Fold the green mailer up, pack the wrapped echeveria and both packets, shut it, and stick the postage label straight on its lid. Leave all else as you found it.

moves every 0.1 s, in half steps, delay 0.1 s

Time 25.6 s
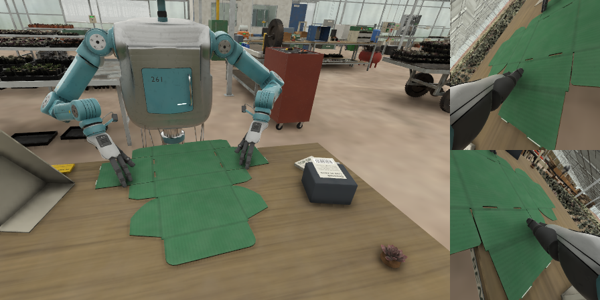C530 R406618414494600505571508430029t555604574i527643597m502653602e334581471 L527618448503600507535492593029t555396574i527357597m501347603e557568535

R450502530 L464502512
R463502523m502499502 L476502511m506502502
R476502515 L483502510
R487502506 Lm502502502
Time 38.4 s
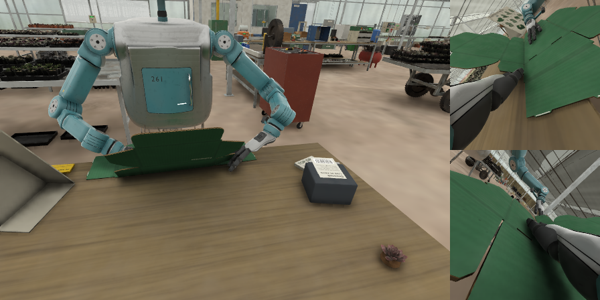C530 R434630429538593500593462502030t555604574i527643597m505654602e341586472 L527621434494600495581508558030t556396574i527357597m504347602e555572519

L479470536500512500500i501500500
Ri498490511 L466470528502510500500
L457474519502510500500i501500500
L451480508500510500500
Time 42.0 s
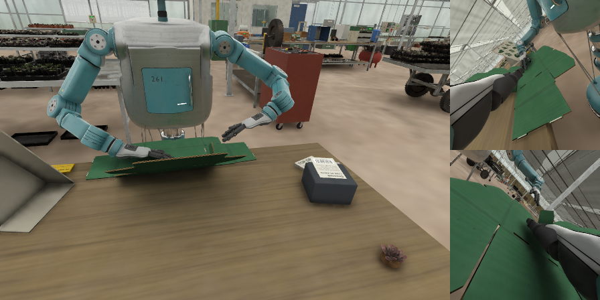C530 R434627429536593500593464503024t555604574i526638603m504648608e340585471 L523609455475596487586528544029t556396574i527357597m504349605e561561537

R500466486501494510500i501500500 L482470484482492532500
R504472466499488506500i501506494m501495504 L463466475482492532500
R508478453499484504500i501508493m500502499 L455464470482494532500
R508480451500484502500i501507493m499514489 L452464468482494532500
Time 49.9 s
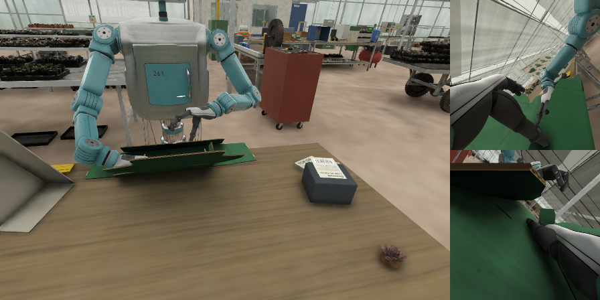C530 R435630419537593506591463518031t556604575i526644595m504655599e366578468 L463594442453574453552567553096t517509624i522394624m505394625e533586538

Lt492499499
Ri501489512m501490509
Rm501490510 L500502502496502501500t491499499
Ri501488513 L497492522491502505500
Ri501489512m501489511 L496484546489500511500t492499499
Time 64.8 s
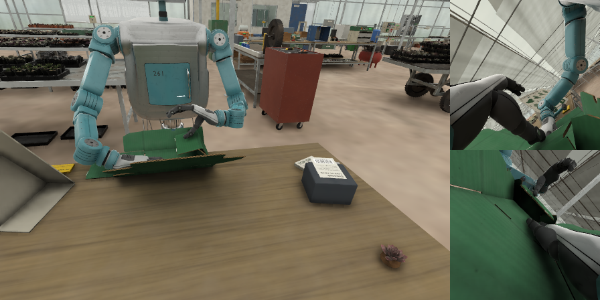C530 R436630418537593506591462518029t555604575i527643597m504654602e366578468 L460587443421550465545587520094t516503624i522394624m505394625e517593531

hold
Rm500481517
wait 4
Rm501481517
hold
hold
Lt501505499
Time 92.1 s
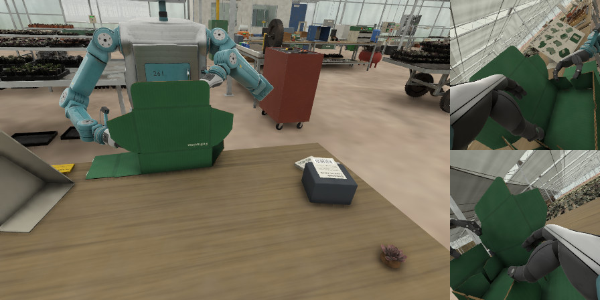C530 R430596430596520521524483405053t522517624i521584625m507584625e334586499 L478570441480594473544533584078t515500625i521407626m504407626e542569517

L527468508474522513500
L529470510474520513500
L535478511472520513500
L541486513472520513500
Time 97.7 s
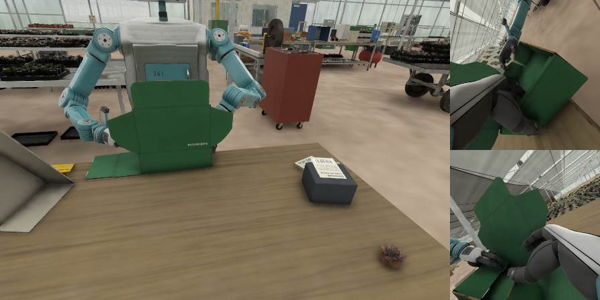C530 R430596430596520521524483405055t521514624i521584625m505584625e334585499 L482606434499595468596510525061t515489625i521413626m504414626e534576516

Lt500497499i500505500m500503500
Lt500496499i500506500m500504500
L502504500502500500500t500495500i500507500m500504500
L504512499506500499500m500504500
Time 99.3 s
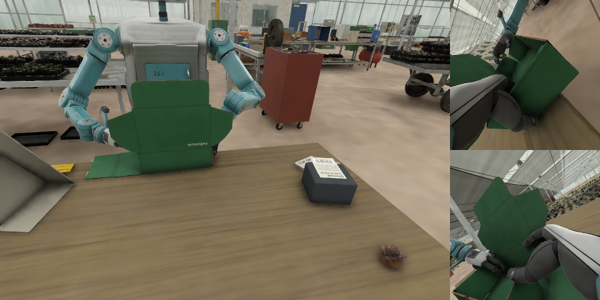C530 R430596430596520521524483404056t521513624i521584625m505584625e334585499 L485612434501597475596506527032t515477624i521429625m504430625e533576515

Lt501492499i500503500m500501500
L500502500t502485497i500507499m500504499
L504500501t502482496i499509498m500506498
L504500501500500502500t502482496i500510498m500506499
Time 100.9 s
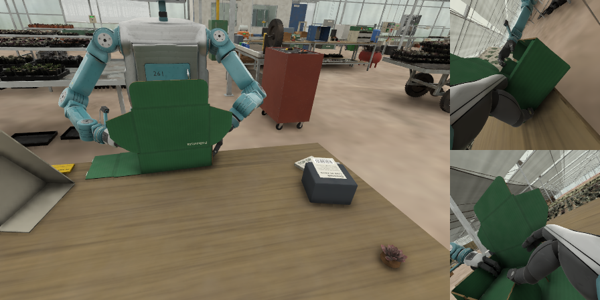C530 R430596430596520521524483404057t520512624i521584625m505585625e334585499 L488612435491596473596516524004t516460621i521442623m504441624e535577519

Lt502481492i499514494m501509496
L502500500496500499500t502480491i499515494
L502500502487500494500t502480492m501510496
L503502504479498489500t501484494i499513496m500509497
L501502504474496485500t501488495i499511496m500508497
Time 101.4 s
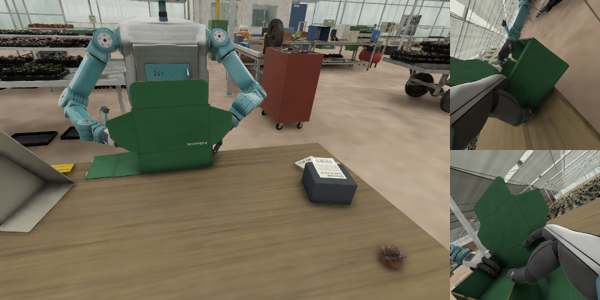C530 R430596430596520521524483405057t520512624i521584625m505585625e334585499 L488612435492595469596515523004t516460622i522442624m505441624e535577520

L500502502470494480500t500490496i499510496
L499502504468494480500t499491497i498510496m500508496
L499504504468496482500t498492497i498509497
L499504504470498486500t498489496m500506497
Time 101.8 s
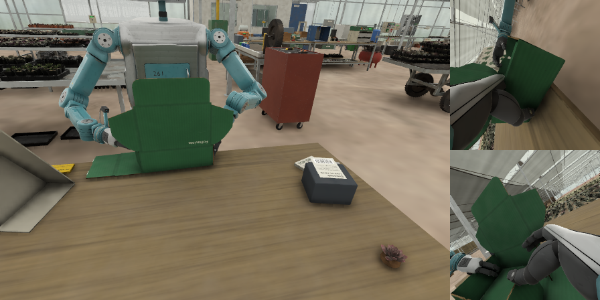C530 R430595430596520521524482405059t519511624i521584625m505585625e334585499 L489611436506586450597507525005t517462623i521443624m504442624e537579527

L499508504473498489500i500506498
L499512504477500491500
L501516504479502493500i500506498
Lt497488496
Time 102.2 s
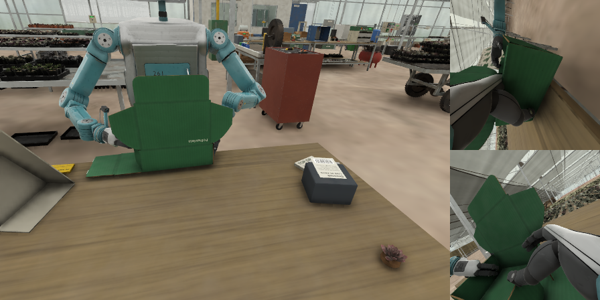C530 R430595430596520521524482405060t518509624i521584625m506584625e334586499 L488610436512578439597505526005t518463623i521443624m504443624e537581532

Lt499487496i499507498m500504499
L502518502490502497500
hold
hold
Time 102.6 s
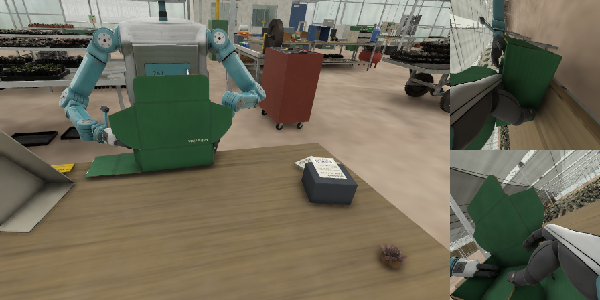C530 R430595430596520520524482405060t518509624i521584625m506584625e334586499 L488610436513577438596505526005t518463624i521443624m504442625e537582533

R506510499
R510510499
R516510500
R518510500
R516510500
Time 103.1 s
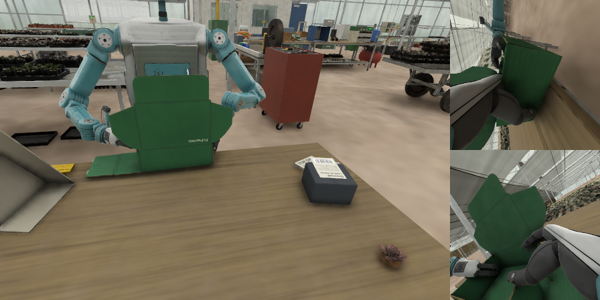C530 R431595431596520521524482405060t518509624i521584625m506584625e335586499 L488610436513577438596505526005t518463624i521443624m504442625e537582533

R514510500
hold
hold
hold
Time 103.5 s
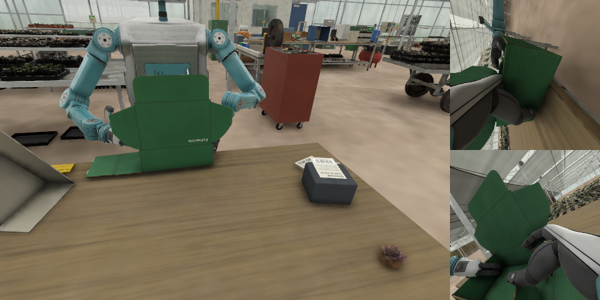C530 R434595431596520521524482405061t518508624i521584625m506585625e335586498 L488610436513577438596505526005t518463624i521443624m504442625e537582533

L502516502498502500500t499490497i500505498m500503499
L502512502508502503500t500497499i500502500m500501500
L500504502518500504500t500501500i500499500m500499500
L497492506521500507500t500501500i500499500m500499500
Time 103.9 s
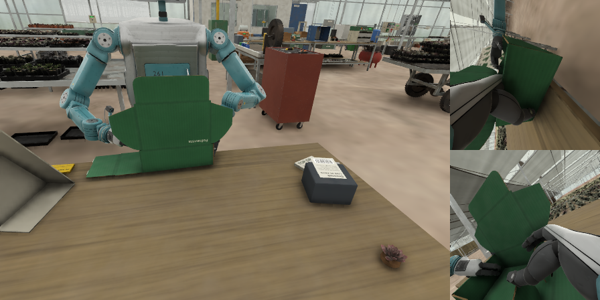C530 R434595431596520521524482405060t519509624i521584625m505585625e335586498 L488610436512581442596505526006t518463624i521443625m504442625e537581531

R502506500 L495472511513500506500t500502500i500498500m500498500
L494452517t500502500i500497500m500497500
L493436523t500506500i500494500m500494500
L491426527t499512500i500488500m500489500
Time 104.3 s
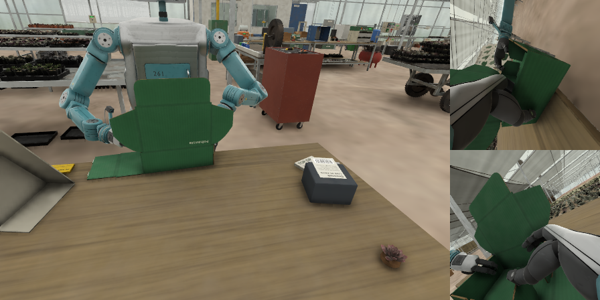C530 R434596431596520521524483404059t520511624i521584625m504585625e335586498 L488605439510587451596505527011t518466624i521441625m504440625e539579528

L491428527t498511500m500489500
L493440523
L496466514i500497500
hold
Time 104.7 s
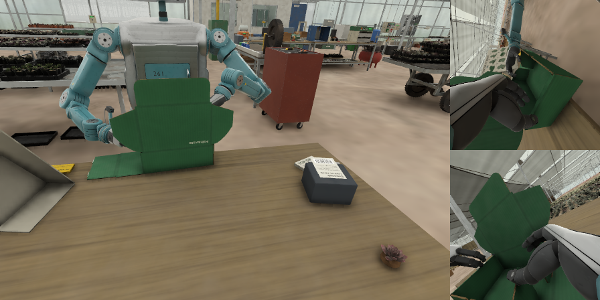C530 R434596431596520521524483404059t520511624i521584625m504585625e335586498 L486591444510586451596505527033t516477624i521429625m504429625e542575527

Lt499501500
hold
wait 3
L498500498
hold
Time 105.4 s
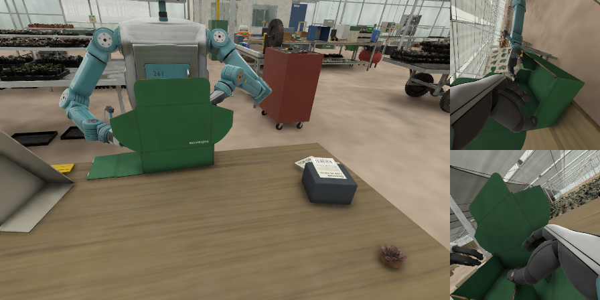C530 R434596431596520521524483404059t520511624i521584625m504585625e335586498 L486589445510586451596505527036t515479624i521428625m504428625e542574527

hold
hold
R502494500t495496500i500503500m500502500 L496500498504494502500
R504480502t495488501i500510501m500509501 L493498495509486507500
R502462502496500499500t497482500i500515501m500518501 L487496492513478512500
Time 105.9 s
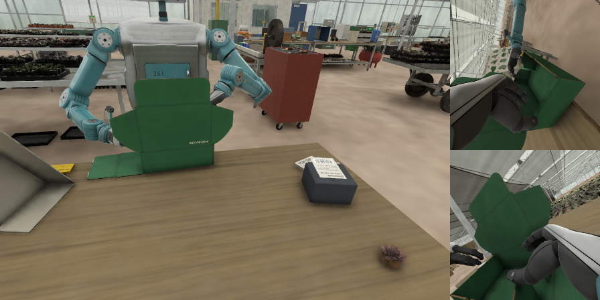C530 R434595431596520521524484404060t518510625i521585625m504586625e335585497 L485589445510587452596505529036t515479624i521428625m504428625e542574526

R496454501490500499500t499481498i500515499m500518500 L485496492515474512500
R481466506478498499500i500511497 L483496492515472512500
R467480506468496500500i500506498 L483496492514470514500
R461488509464496499500m500502500 L483496492514470514500
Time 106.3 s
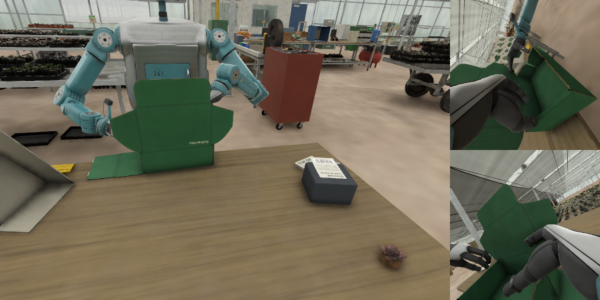C530 R433588432596522520525476406096t515490624i521600626m504605626e332583497 L482588443510592463588509546036t515479624i521428625m504428625e538576522

R461492509464496499500 L485496492514472514500
R461492509464496499500 L485496492515472512500e468512480
R459492509464496499500 L483496492517472512500
R459492509464496499500e507510521 L483498492516472514500
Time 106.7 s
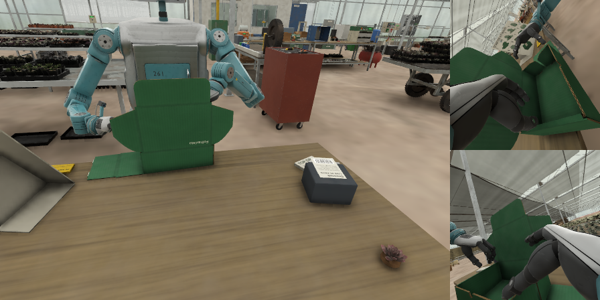C530 R424585434595527516527452417096t515488623i521604625m504607625e335588506 L479588442507596475575512565036t515479624i521428625m504428625e532579518

R461492507464496499500e506506515 L485496492514470514500
R461492507464496499500 L485496490515470512500
R461492509464496499500 L485496492515472512500
R461492509464496499500 L485498492514472514500
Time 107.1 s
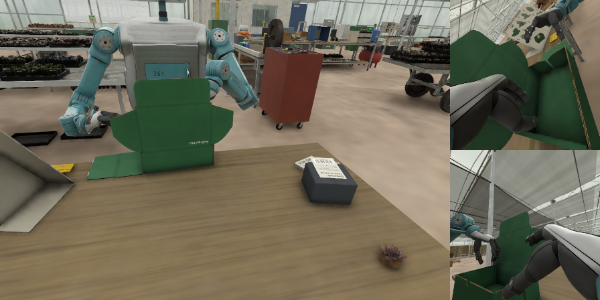C530 R415584435595530510529431434096t515488623i521604625m504607625e336590510 L475587441501599487558510581036t515479624i521428625m504428625e526580514

R461492509464496501500 L485498492514472514500
R461492509464496499500 L485500492515472512500
R461492509464496499500 L485508492515472512500
R459494509466496500500 L489534493513476512500
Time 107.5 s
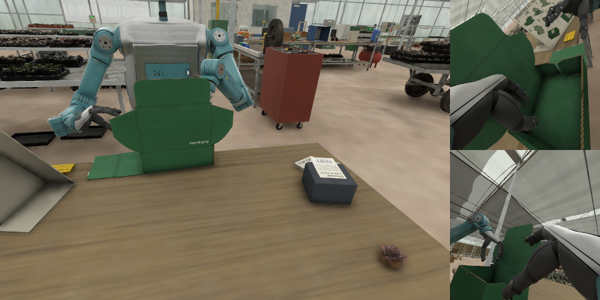C530 R407582437594532504531416455096t515488623i521604625m504607625e337591512 L472587439493600498539505592036t515479624i521428625m504428625e520581510

R456498511466498498500 L491564495509482509500
R452506514467504494500 L494588499505490505500
R447514517467508490500e505508521 L498596500
R443526521472512486500e511510528 L500590500
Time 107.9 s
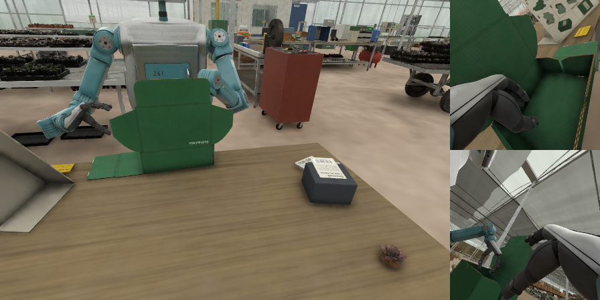C530 R397582439595530496529407478096t515488623i521604625m504607625e338591513 L469598439486599504526500596036t515479624i521428625m504428625e516586514

R443532523474516483500e519512529 L502572500
R451530522480514483500 L502548502
R464524516486510486500 L500528502
R479514507493506493500 L500520502
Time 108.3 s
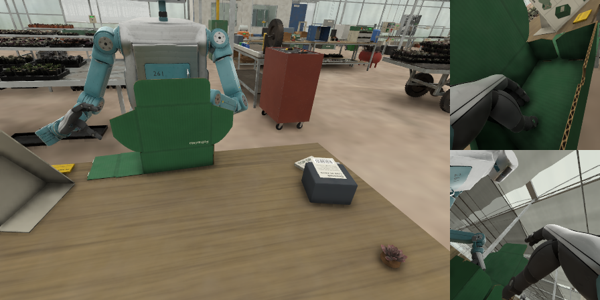C530 R386587443597517481517402495096t515488623i521604625m504607625e341594519 L469613438486599503526501596036t515479624i521428625m504428624e515589520

R494506501498502498500
Li500499500m500498501
Lt500495500i500502500m500499501
R500500498500500500500 Lt501491499i500504500m500500501
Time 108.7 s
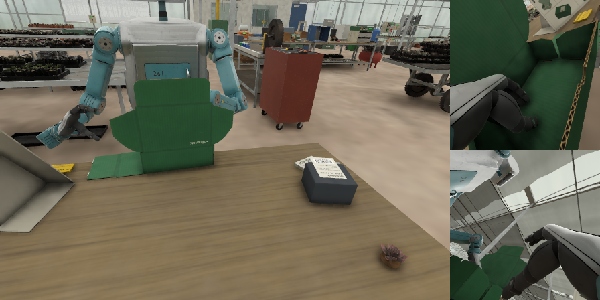C530 R383588444597513478513401498096t515488623i521604625m504607625e343594520 L469613438486599503526501596036t515479624i521428625m504429624e515589520

Lt501489498i500506499m500501500
R503512494500502500500 Lt501490498
R507534491500508500500 Lt500494499i500501500m500501501
R511558489500514500500 Lt500499501i500498501
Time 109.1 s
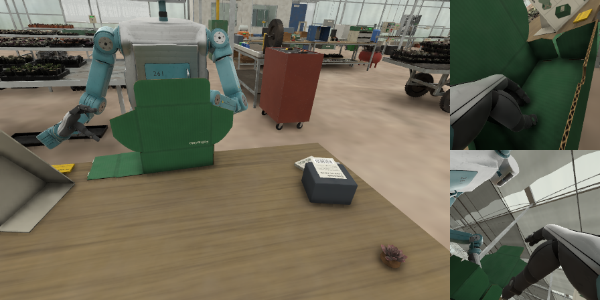C530 R383589444597513477513401498096t515488623i521604625m504607625e343594519 L469613438486599503526501596029t516475623i521433624m504429623e515589520

R513576492500520500500 Lt499502501i500497501m500500502
R516568482500524500500 Lt499503501m500499502
R523540465502524502500 Li500498500
R526514457502522502500e523508493 Lt499504501
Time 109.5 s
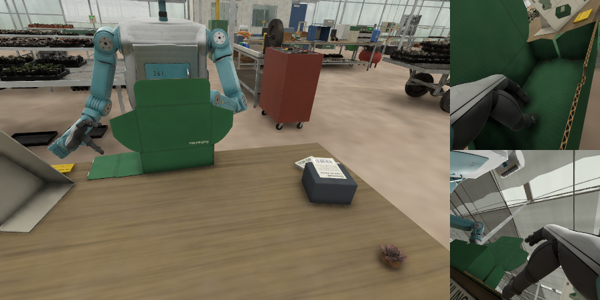C530 R385603441593512464512401496096t515488623i521604625m504607625e350597519 L469613438486599502526502596027t516473623i521431625m504430624e515590520

R523502461500518502500 Li500498500
R516486470500508500500
R510466481502496500500
R512444487503486504500
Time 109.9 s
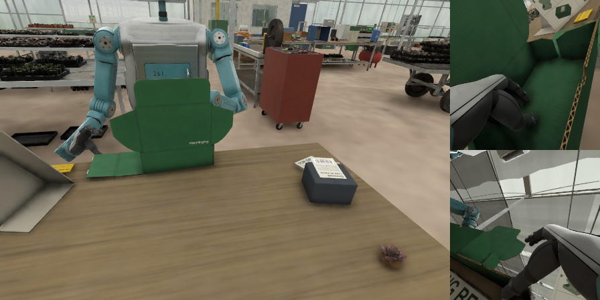C530 R390604434588513454512401495096t515487623i521604625m504607625e354598518 L469613438486599502526502596028t516473624i521429625m504430624e515590520

R518426486505478511500 Lt499505500
R528420483504472517500
R540422485506470519500e453478454 Lt499505501m500498502
R552428488505472521500e458474448
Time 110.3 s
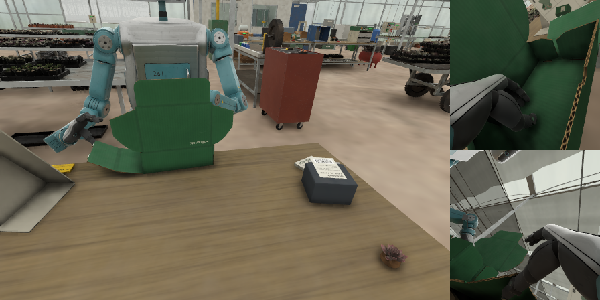C530 R394590430592521467520402494096t515487623i521604625m504607625e349596513 L469613438486599502526502596029t516474623i521429625m504431623e515590520

R560432491505472523500t500501501 Lm500497502
R565438494503472523500
R573446497503472523500t500503501
R578454502501472522500
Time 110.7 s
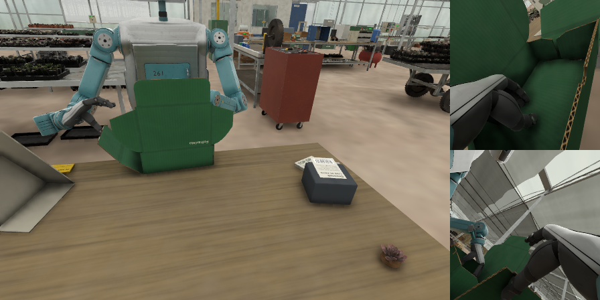C530 R406576430592537488537407497096t515486622i521604625m504607625e341590501 L469613438486599502526502597029t516473623i521429625m504430624e515589521

R584462509501472522500t500504502
R587472513499476522500
R588482519499484522500t499503501
R588492523497492520500e519486462
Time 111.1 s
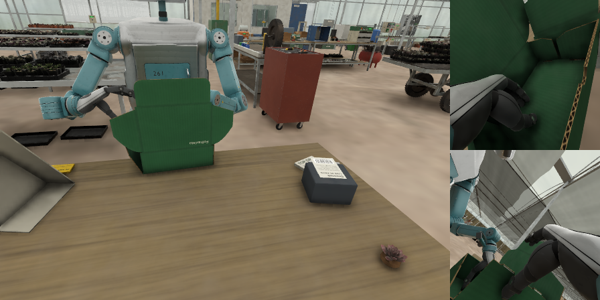C530 R423568432585552507552415505096t516488623i521604625m504607625e344585486 L469613438486599502526502597029t516473623i521429625m504430624e515589520

R588500523498498518500
R586510521498500512500
R586520523t500501501
R572532521501502496500
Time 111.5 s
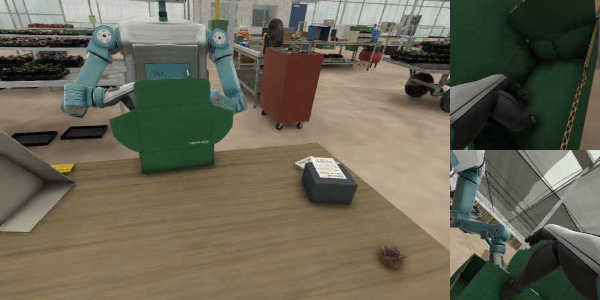C530 R441568437577563509563423508096t515488623i521604625m504607625e349583479 L469613438487599502526502597029t516473623i521429625m504430624e515590520

R550544516502502486500t501502501
R527552508503500480500
R508558503503500478500
R498554500502500484500
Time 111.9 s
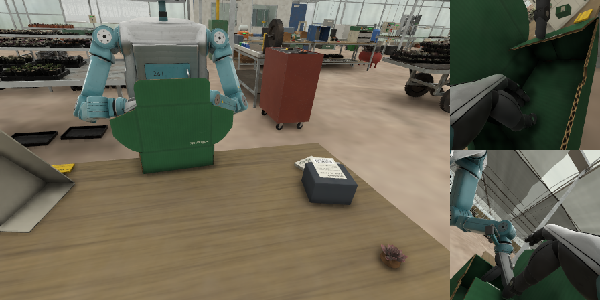C530 R453576441581557509557418507096t515489623i521604625m504607625e358589484 L469613438486599502526502597029t516473623i521429625m504430624e515590520

R492544497501500490500t501499500
R493528495501500494500
hold
R500504498t500497499
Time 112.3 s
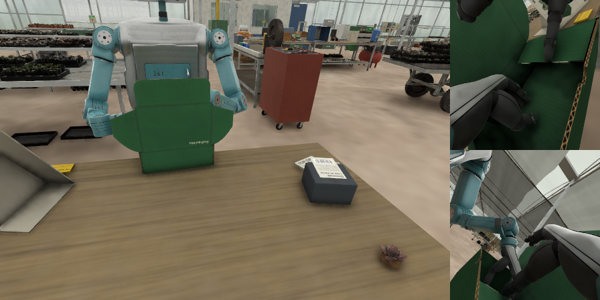C530 R452585441586550510549413506096t516490624i521604625m504607625e361592489 L469613438486599502526502596029t516473623i521429625m504430624e515590520

hold
Rt499496499
hold
R498498498t499503501i500498501m500498500
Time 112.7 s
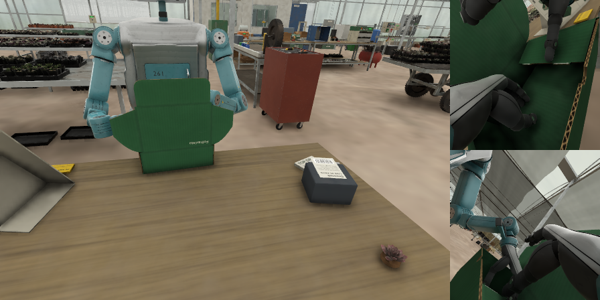C530 R452585440586549510549413506096t516489623i521604625m504607625e361592489 L469613438486599502526502596029t516473623i521429625m504430624e515590520

R490480497500500502500t500511502i500492501m500492500
R479456491499500506500t500512501i500489501m500488500
R462432485499500506500t500504500i500496500m500489500
R446420481499500506500t500501499i500498499m500495500
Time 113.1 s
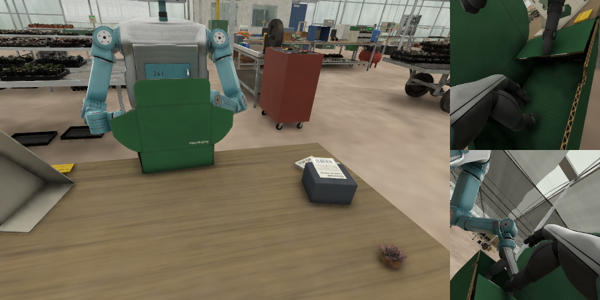C530 R449581440585551510551414506085t516498625i521596626m504599625e358591488 L469613438486599502526502596029t516473623i521429625m504430624e515590520

R436422480499500506500t500501500i500499500m500499500e445464471
R428426477499500504500t500510501i500493501m500498500
R419440474498504504500t500519501i500487501m500494500
R411458472494510501500t500499500i500501500m500499500
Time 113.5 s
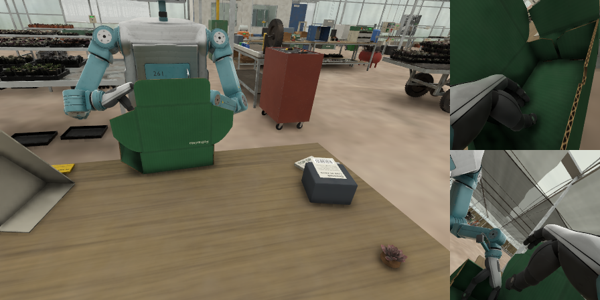C530 R436564436583555509555417507077t516501625i521593626m504594625e348584482 L469613438486599502526502596029t516473623i521429625m504430624e515590520

R405484470486516498500i500505499
R405506468480522495500m500503500
R417514471482524496500
R436516478486520496500
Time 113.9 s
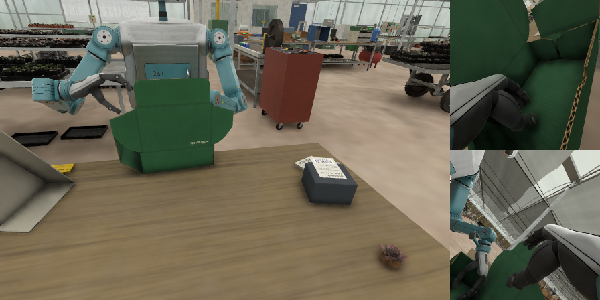C530 R416559429584555494555417508076t515502625i521593626m504593625e338581486 L469613438486599502526502596029t516473623i521429625m504430624e515590520

R464510485490512497500
hold
R500502498500500500500
hold
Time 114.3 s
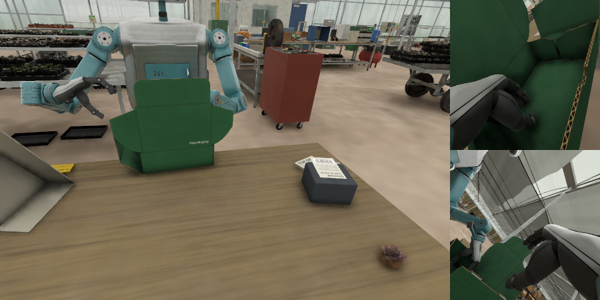C530 R407561426584552482554416509078t515501625i521594625m504593625e335583491 L469613438486599502526502597029t516473623i521429625m504430624e515590520

hold
hold
R494514499497508496500e497508520
R488530500493516489500
R482544502492522485500
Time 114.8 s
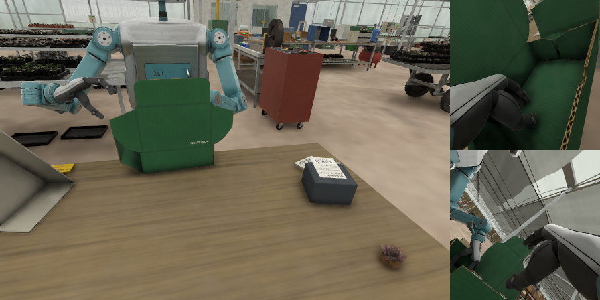C530 R407562426584551481553416509078t515501625i521594625m504593625e335583492 L469613438486599502526502596029t516473623i521429625m504430624e515590520

R480554501488526482500
R478562501486528480500
R477566503486528480500
R483578504488522484500
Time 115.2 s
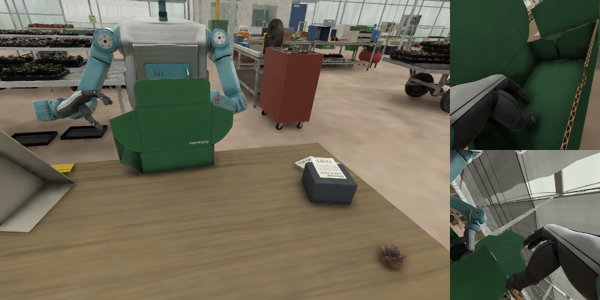C530 R402572426584537462543410507078t515501625i521594625m504593625e341592507 L469613438486599502526502596029t516473623i521429625m504430624e515590520

R492588503487514488500
R510582503489504493500
R528568502492498497500e529508496
R548538502496494501500
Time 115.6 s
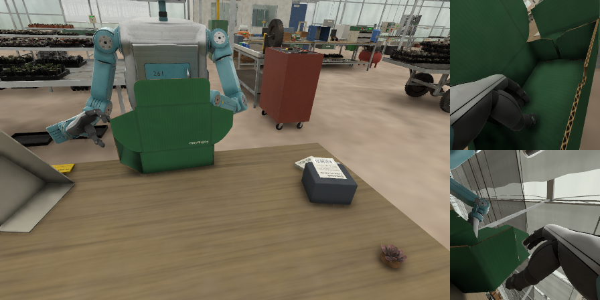C530 R400589426583525449535407511078t515500625i521594625m504593625e353598514 L469613438486599502526502596029t516473623i521429625m504430624e515590520

R563512500498494504500
R569500499499492506500
R567498498497488506500
R563496496495482507500
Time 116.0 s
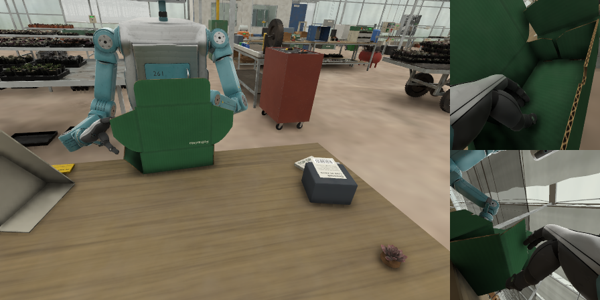C530 R411594427584524452535408515078t515500625i521594625m504593625e358599512 L469613438486599502526502597029t516473623i521429625m504430624e515590520

R562494492493478509500i500499500
R558494489493474511500
R556494491492474515500
R541498493493482523500i501500500
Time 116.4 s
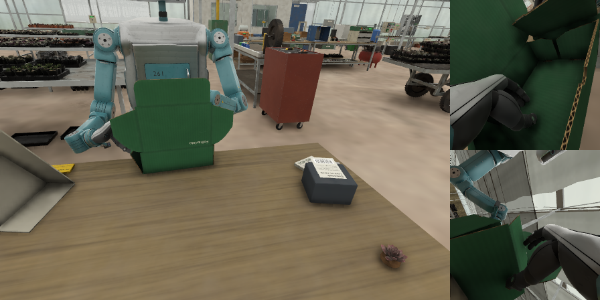C530 R424592426589527463538410524078t515500625i521593625m504593625e362597502 L469613438486599502526502597029t516473623i521429625m504430624e515590520

R529502496496490532500t500502500i500498500m500499500
R519504496497496536500t500506501i500495501m500498500
R517506496497498538500e467482476
R517506496497496538500t500505500i500496500m500498500
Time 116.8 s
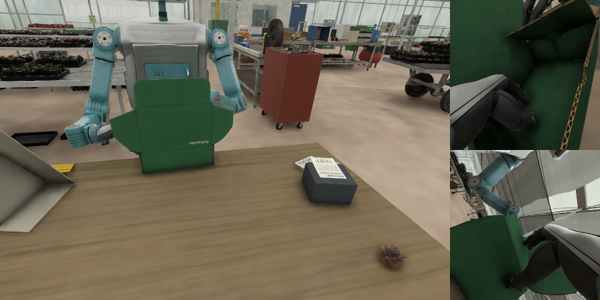C530 R432593425584545472553422533076t516501625i521592626m504593625e359594494 L469613438486599502526502597029t516473623i521429625m504430624e515590520

R517506496497496536500
R519506496497498536500
R519508496497498536500i500499500m500498500
R518508498497496536500t499501500
